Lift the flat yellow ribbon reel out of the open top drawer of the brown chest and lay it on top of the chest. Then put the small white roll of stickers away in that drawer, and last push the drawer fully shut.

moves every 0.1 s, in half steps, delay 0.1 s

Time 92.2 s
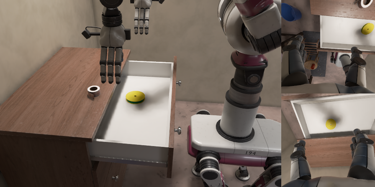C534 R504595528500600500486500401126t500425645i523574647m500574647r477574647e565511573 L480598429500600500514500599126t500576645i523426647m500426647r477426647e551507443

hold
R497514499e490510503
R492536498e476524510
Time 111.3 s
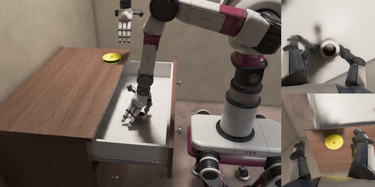C534 R482620570500600501485501401126t500424645i523574647m500574647r477574647e553535592 L498689480489598513575500567054t500538645i523415643m500466647r477415643e523555460

Lt500504500m500497500
Lt500508500i500495497m500491500r500495497
Lt500508500i500491494m500490500r500491494
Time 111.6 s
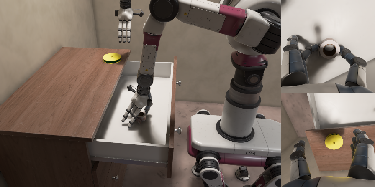C534 R482620570500600501485501401126t500424645i523574647m500574647r477574647e553535592 L498689480489598513575500567058t500540645i523415642m500464647r477415642e523555460

Lt500504500i500488492m500493500r500488492
Li500493494r500493494
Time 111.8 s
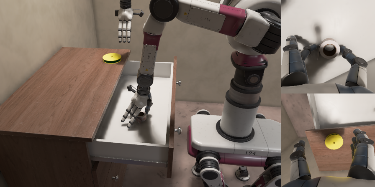C534 R482620570500600501485501401126t500424645i523574647m500574647r477574647e553535592 L498689480489598513575500567070t500545645i523409639m500458647r477409639e523555460

hold
Li500493494r500493494
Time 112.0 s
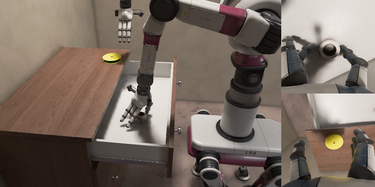C534 R482620570500600501485501401126t500424645i523574647m500574647r477574647e553535592 L498689480489598513575500567071t500545645i523405635m500456647r477405635e523555460

Li500493494r500493494
hold
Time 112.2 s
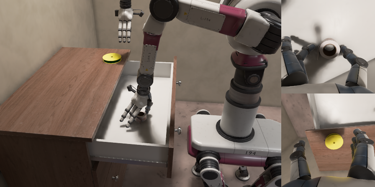C534 R482620570500600501485501401126t500424645i523574647m500574647r477574647e553535592 L498689480489598513575500567071t500545645i523401632m500456647r477401632e523555460

hold
L500476500
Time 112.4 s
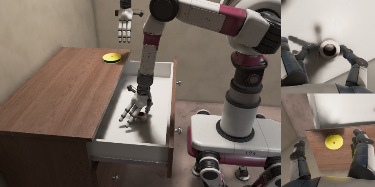C534 R482620570500600501485501401126t500424645i523574647m500574647r477574647e553535592 L498689480489598513575500567071t500545645i523398630m500456647r477398630e523555460

L500448500
L502422499502496499500
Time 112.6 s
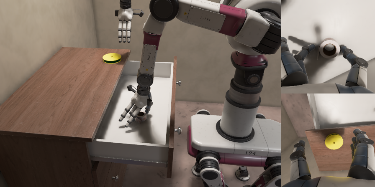C534 R482620570500600501485501401126t500424645i523574647m500574647r477574647e553535592 L498686480489598513575500567071t500545645i523398629m500456647r477398629e524551460

L506414499503492498500
L508418498504490495500
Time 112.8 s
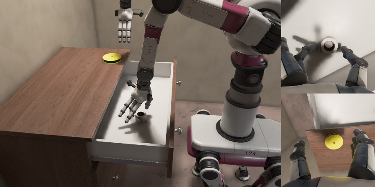C534 R482620570500600501485501401126t500424645i523574647m500574647r477574647e553535592 L498678480488598514573499568071t500545645i523398629m500456647r477398629e527542459

L511426498506488494500
L520418502508482490500
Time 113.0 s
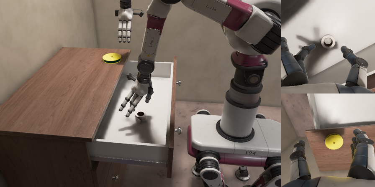C534 R482620570500600501485501401126t500424645i523574647m500574647r477574647e553535592 L500669480489598515571497571071t500545645i523398629m500456647r477398629e529535457

L534408505509478488500
L560420518509476488500
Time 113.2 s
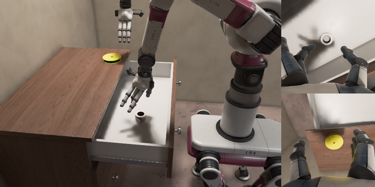C534 R482620570500600501485501401126t500424645i523574647m500574647r477574647e553535592 L502660480491598517565493575071t500545645i523398629m500456647r477398629e534527454

L585446528509476488500
L598474534509476488500
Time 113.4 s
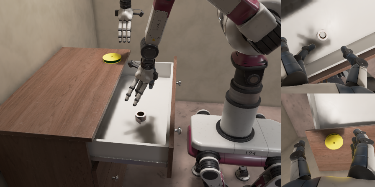C534 R482620570500600501485501401126t500424645i523574647m500574647r477574647e553535592 L509653483493598520558488580071t500545645i523398629m500456647r477398629e539521454

L602492537509478488500
L605500539508480486500
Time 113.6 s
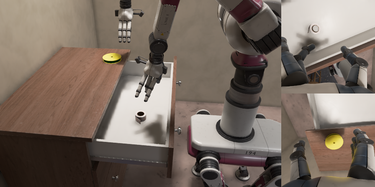C534 R482620570500600501485501401126t500424645i523574647m500574647r477574647e553535592 L519651486495597522550483585071t500545645i523398629m500456647r477398629e541519454

L608500540506480487500
L608500540506480487500
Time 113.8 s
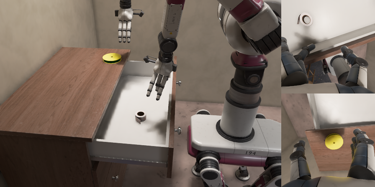C534 R482620570500600501485501401126t500424645i523574647m500574647r477574647e553535592 L530651491498597525543479588071t500545645i523398629m500456647r477398629e541518454

L605502539507480489500
L603510538509480488500e474528499
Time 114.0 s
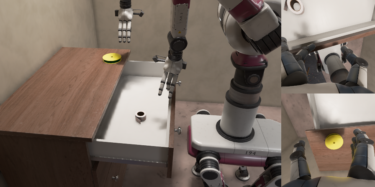C534 R482620570500600501485501401126t500424645i523574647m500574647r477574647e553535592 L542651495500596526536475590071t500545645i523398629m500456647r477398629e540519454

L597522537506480487500e459552506
L569554529505486490500e439590511
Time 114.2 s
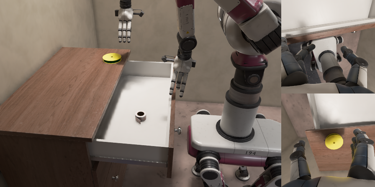C534 R482620570500600501485501401126t500424645i523574647m500574647r477574647e553535593 L552652499502596529528472592071t500545645i523398629m500456647r477398629e537524455

L534584514503492493500e426618505
L510592505e437618503
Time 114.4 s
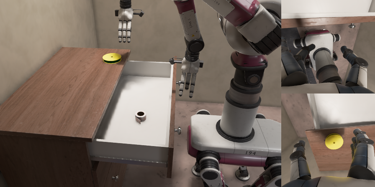C534 R482620570500600501485501401126t500424645i523574647m500574647r477574647e553535593 L559658502503595530523470593071t500545645i523398629m500456647r477398629e529536457

L497580502501500502500
L483556503501500506500
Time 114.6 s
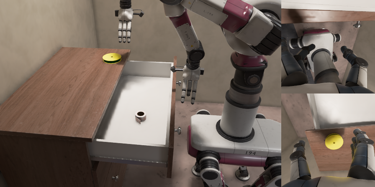C534 R482620570500600501485501401126t500424645i523574647m500574647r477574647e553535593 L559668502504595531522469593071t500545645i523398629m500456647r477398629e524547457

L470538504501498509500
L455520506498498513500
